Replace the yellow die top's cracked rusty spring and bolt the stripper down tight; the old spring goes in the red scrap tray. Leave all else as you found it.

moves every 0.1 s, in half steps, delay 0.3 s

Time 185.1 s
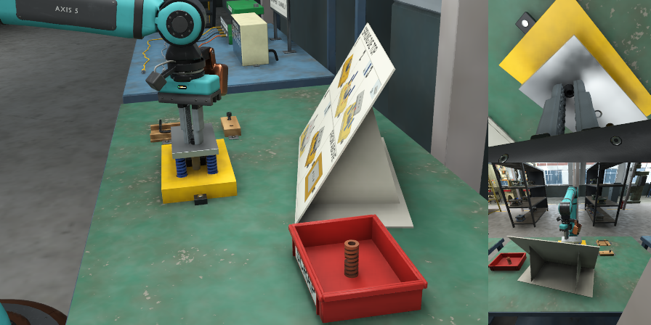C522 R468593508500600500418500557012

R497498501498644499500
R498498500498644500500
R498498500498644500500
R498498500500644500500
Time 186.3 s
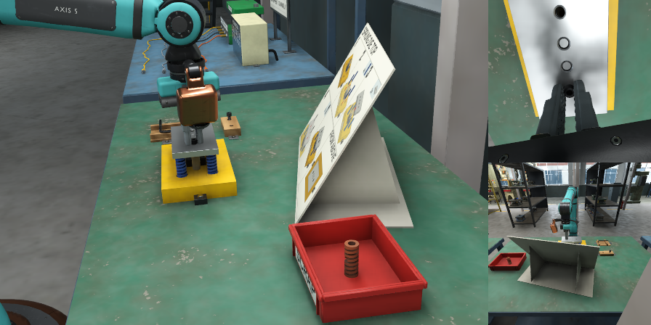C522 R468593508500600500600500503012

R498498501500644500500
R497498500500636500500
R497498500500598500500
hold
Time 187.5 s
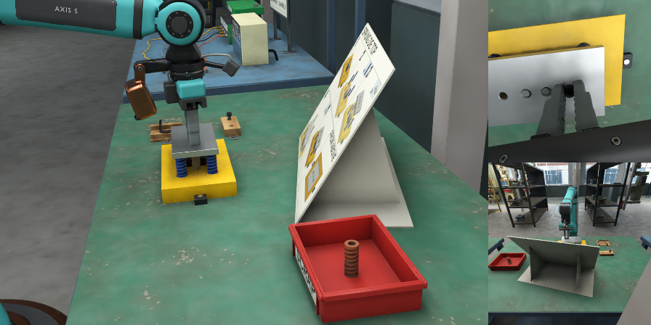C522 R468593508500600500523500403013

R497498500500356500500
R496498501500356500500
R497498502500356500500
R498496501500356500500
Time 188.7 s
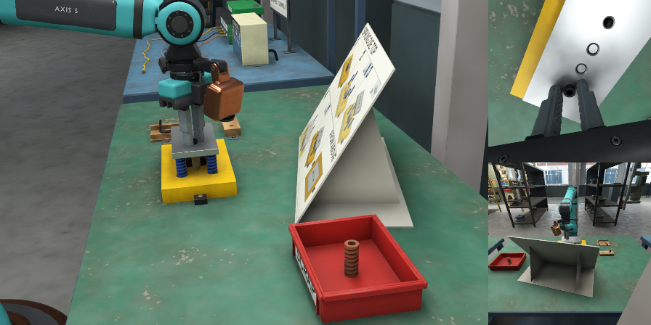C522 R468593508500600500551500586019

R498498500500356498500
R498498502500356500500
R497498501500356500500
R497498500500356500500
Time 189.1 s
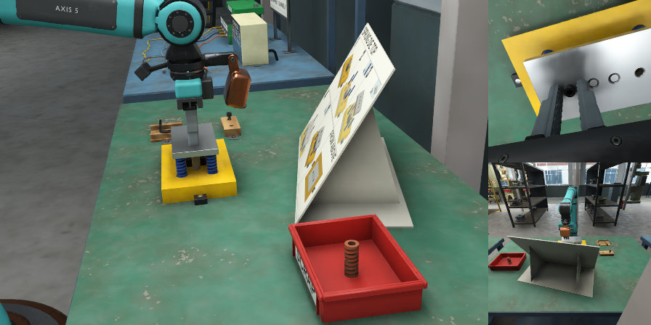C522 R468593508500600500471500596019

R497498500500356500500
R497496499501356502500
R498496501501356502500
R498498500500356502500
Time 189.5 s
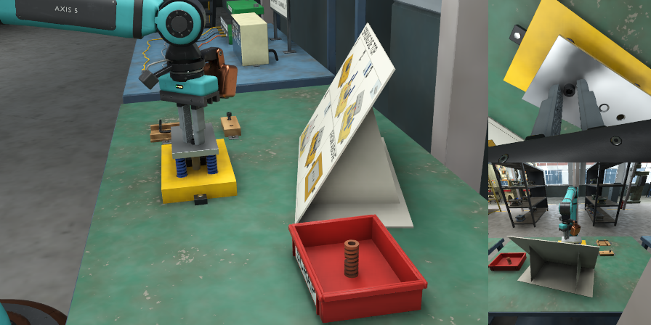C522 R468593508501600500410501543019

R498498500500356500500
R498498499500356500500
R497496501500356500500
R499496502500364500500
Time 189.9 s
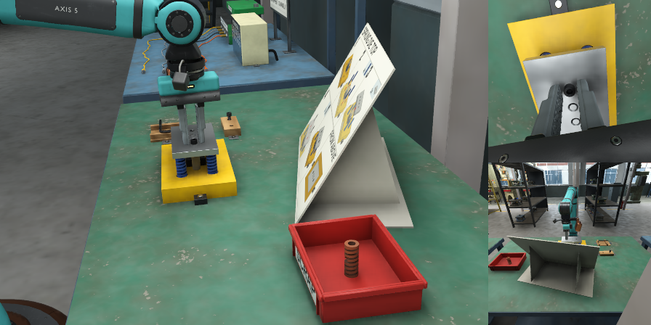C522 R468593508500600500408500462019

R498498501500402500500
R498498501500446500500
hold
hold
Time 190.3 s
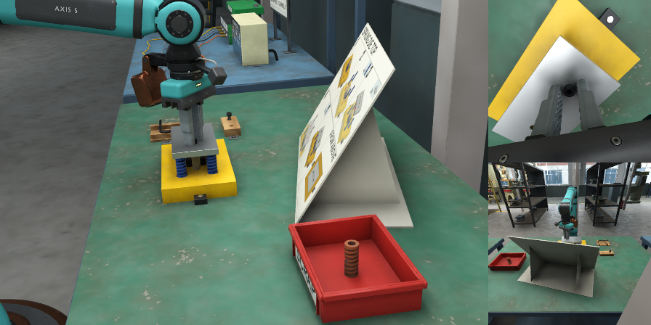C522 R468593508500600500464500407019

hold
hold
R498498500500544500481
R498498500500588500500
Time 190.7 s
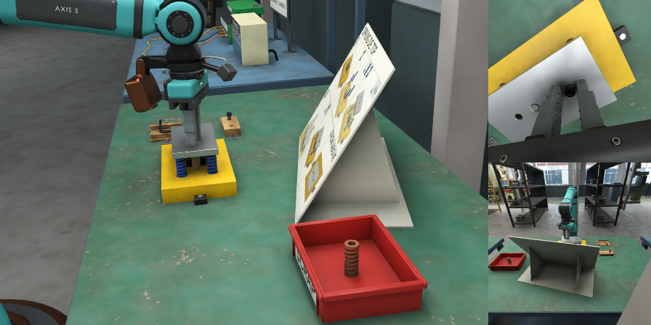C522 R468593508500600500478500402019

R498498501500624500500
R498498501499634498500
R497498499499636498500
R497498500500636500500
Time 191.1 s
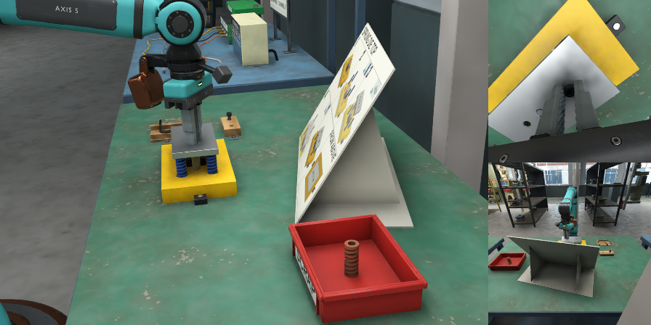C522 R468593508500600500444500417013

R497498501500636500500
R497498501500636500500
R498498502500636498500
R498498502500636498500
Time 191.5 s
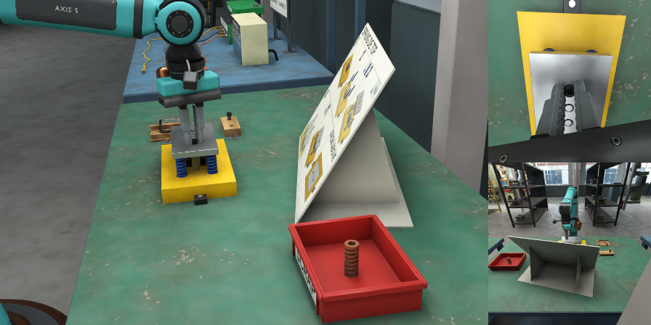C522 R468593508500600500402500481013

R498498500500636498500
R498498501499636498500
R498496501499636498500
R499496501499636499500
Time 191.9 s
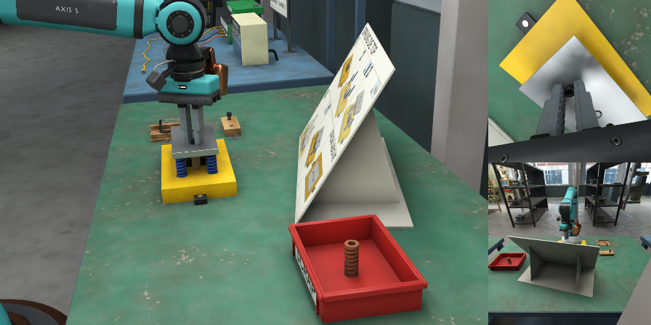C522 R468593508500600500417500556013

R497496501501636498500
R497496501501636498500
R498496500500636498500
R498496500498636500500
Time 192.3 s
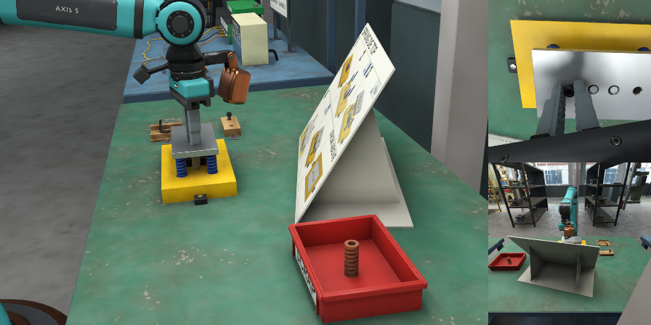C522 R468593508499600500482500598013

R498496500498634500500
R498496501500634500500
R498496501500636500500
R497496500500636500500
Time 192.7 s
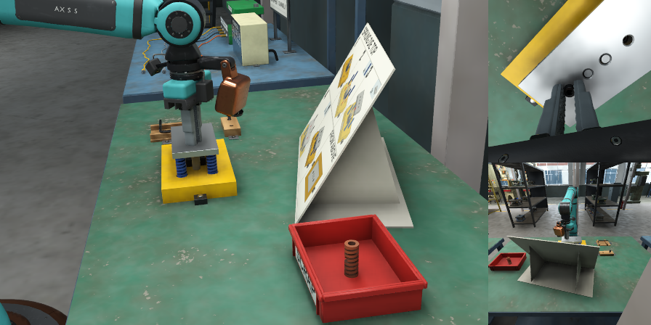C522 R468593508500600500556500583013

R497498501500636500500
R497498501500636500500
R498498500500636500500
R498498500500630502500
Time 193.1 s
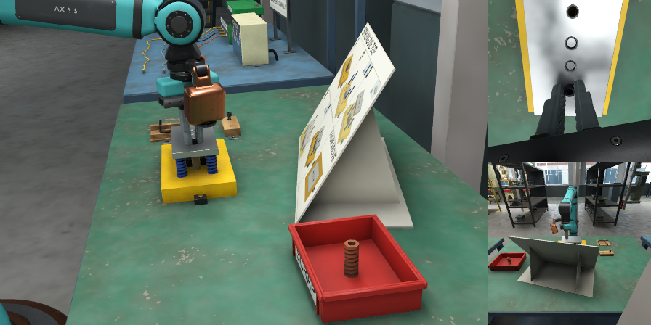C522 R468593508500600500598500519012

R498498500500594502500
hold
hold
hold
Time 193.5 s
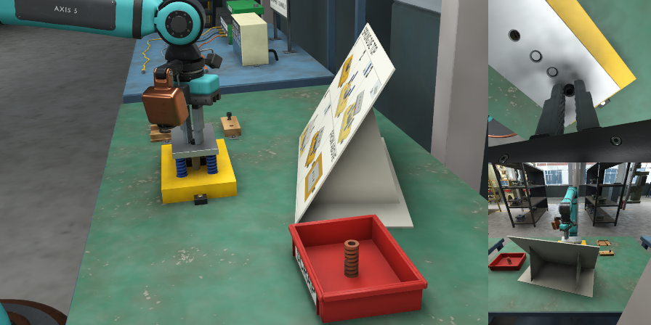C522 R468593508500600500586500449013

hold
R497498500499500498510
hold
hold
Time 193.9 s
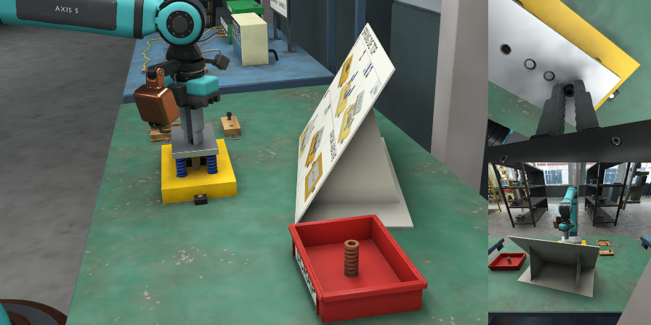C522 R468593508500600500582500443012

R498496501500500500500
R497494502
R500478510500494500500
R502462523500486500500
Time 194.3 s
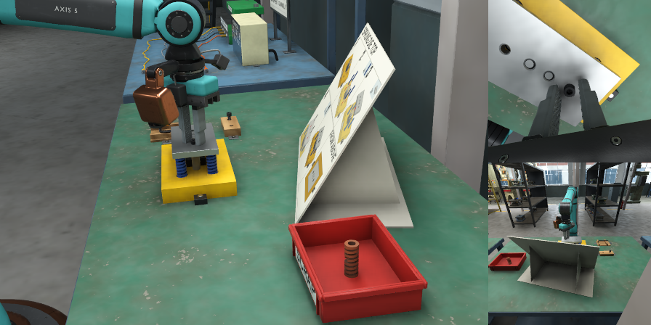C522 R468593508500600500582500443022

R507460549500472500500
R510470573500460500506
R513484590500452500500
R514490596500450500500
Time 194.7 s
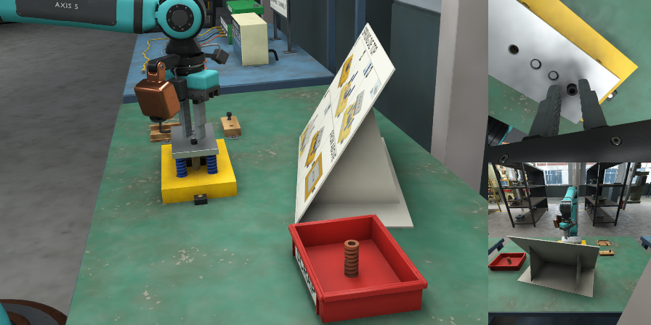C522 R469588511500600500585500448022

R515494598502450499500
R515496597502450499500
R514498598502450499500
R515496597500450500500
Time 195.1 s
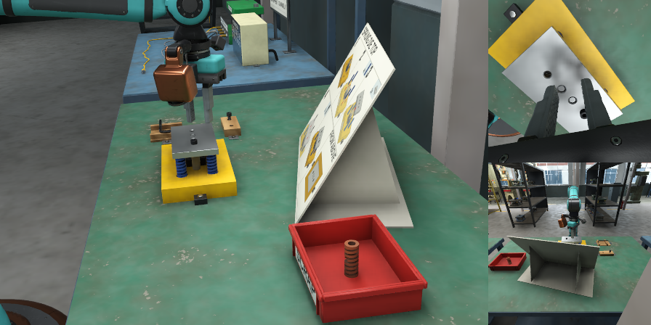C522 R472587527500600499596500474028

R516498599500450500500
R515498597502450500500
R516498598502450500500
R515498596502452500500
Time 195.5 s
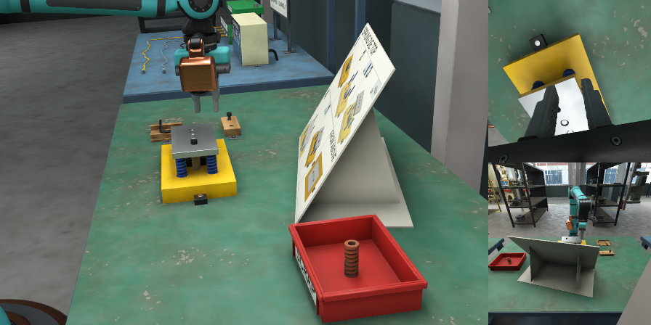C522 R475587543500600499600500502028

R516496598500452500500
R515498596500450500500
R515498597503450499500
R515502597503450499500
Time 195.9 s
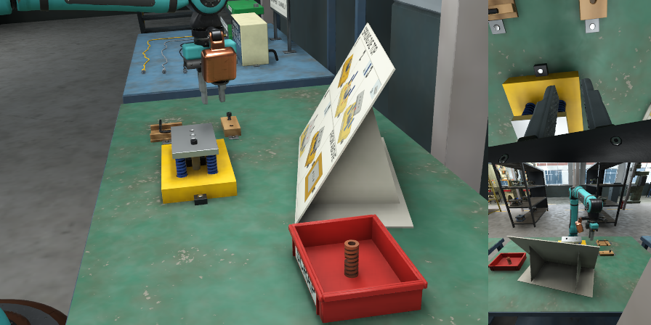C522 R478587559500600499595500531028

R515506597503450499500
R516514595500450500500
R516528589500450500500
R514544581500450500500
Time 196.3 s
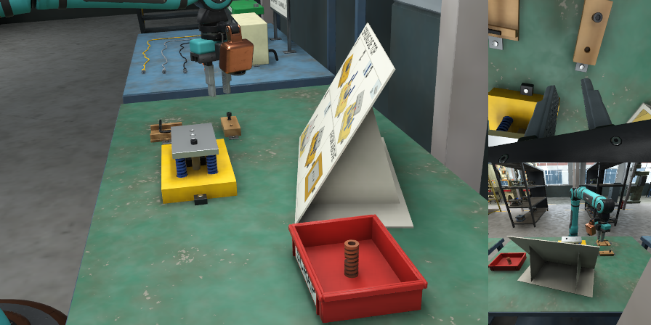C522 R480587575500600500582500557028

R508560562503450500500
R504568543503454500500
R502552522502468499500
hold
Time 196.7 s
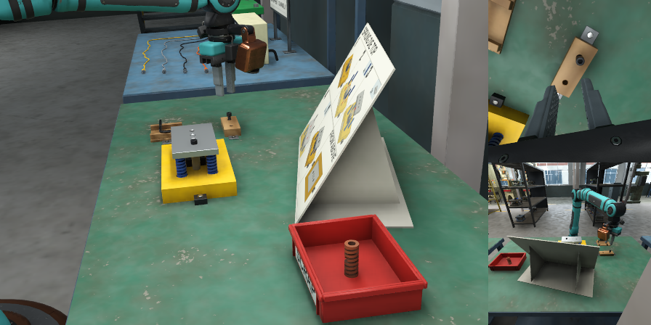C522 R483594589500600499562501578028

hold
hold
hold
hold
